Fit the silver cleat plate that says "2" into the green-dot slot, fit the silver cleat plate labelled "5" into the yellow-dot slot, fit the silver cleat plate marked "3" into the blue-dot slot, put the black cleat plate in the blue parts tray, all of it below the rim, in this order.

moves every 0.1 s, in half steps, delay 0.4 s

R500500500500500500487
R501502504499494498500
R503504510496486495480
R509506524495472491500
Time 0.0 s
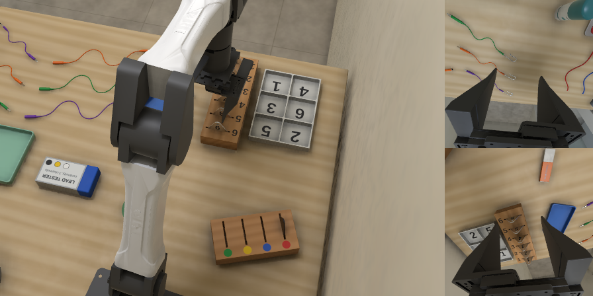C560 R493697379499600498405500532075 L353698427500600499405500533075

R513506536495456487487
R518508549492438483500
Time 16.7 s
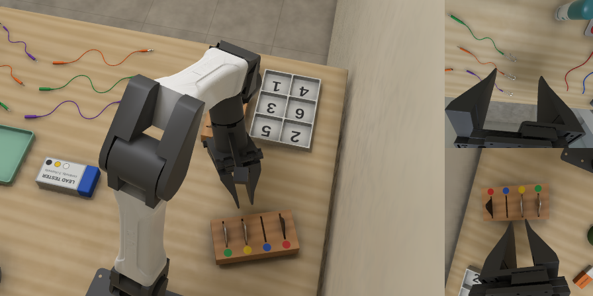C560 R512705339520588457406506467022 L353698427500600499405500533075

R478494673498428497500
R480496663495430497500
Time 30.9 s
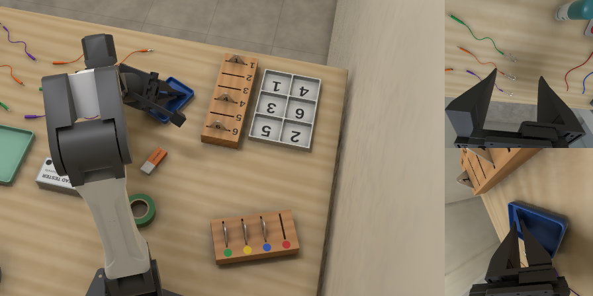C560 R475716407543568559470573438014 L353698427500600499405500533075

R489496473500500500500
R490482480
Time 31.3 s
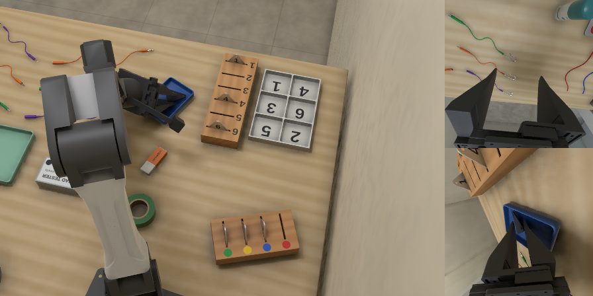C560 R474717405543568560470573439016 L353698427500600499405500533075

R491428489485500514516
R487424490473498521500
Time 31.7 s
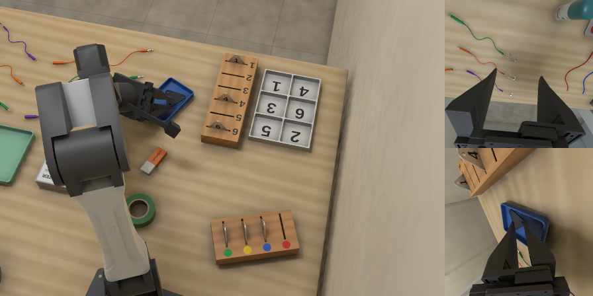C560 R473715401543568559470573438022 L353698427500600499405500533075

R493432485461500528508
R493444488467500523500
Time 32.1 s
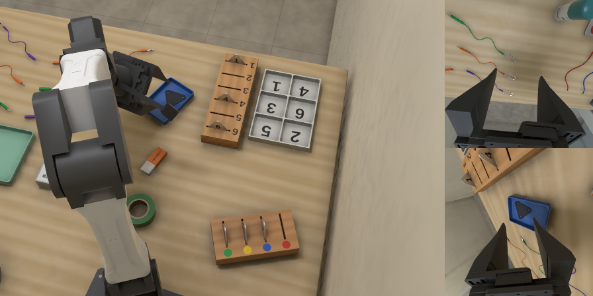C560 R471704400535580550464560429052 L353698427500600499405500533075

hold
hold
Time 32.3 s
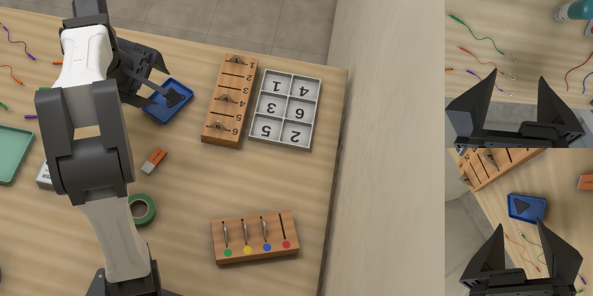C560 R470698399527587540460548422060 L353698427500600499405500533075

hold
hold
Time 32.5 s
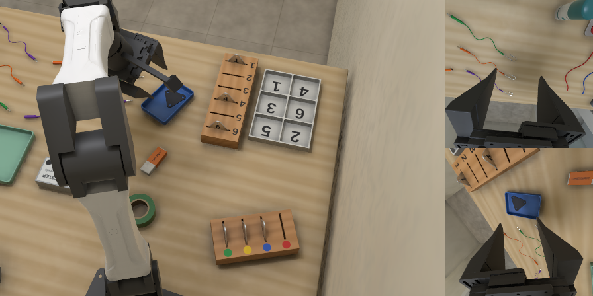C560 R469694398522592533458539418060 L353698427500600499405500533075

hold
hold
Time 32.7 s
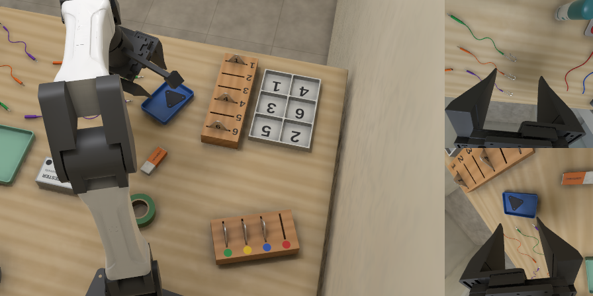C560 R469693397520593530457536417060 L353698427500600499405500533075

hold
hold
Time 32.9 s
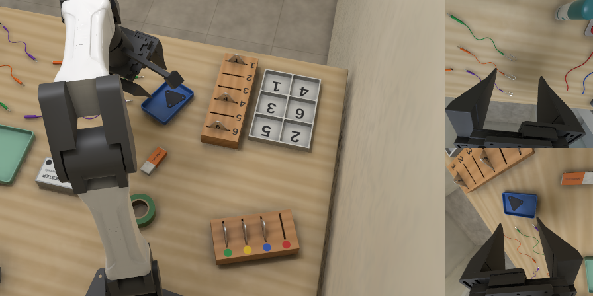C560 R469693397520593530457536417060 L353698427500600499405500533075

hold
hold
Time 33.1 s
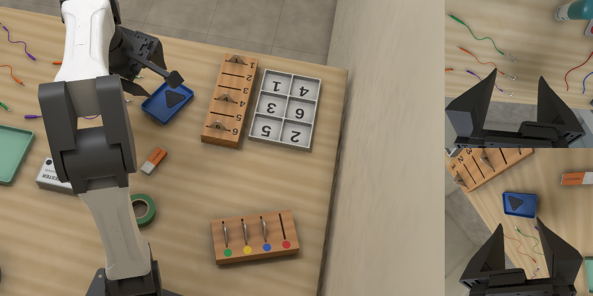C560 R469693397520593530457536417060 L353698427500600499405500533075

hold
hold
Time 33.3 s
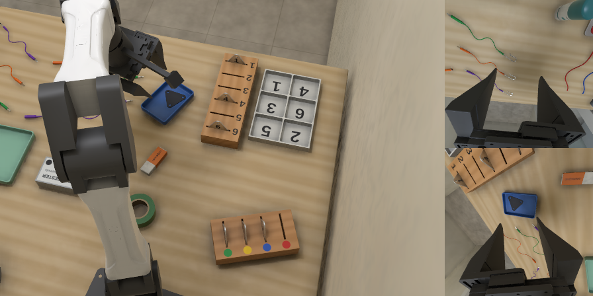C560 R469693397520593530457536417060 L353698427500600499405500533075

hold
hold
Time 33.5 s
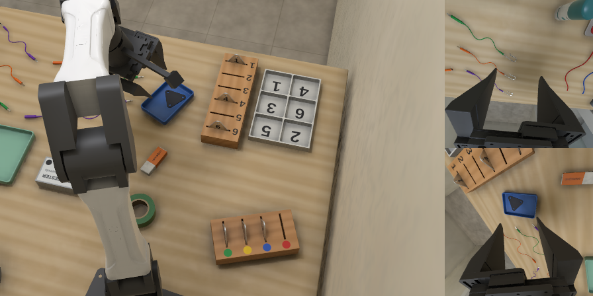C560 R469693397520593530457536417060 L353698427500600499405500533075

done
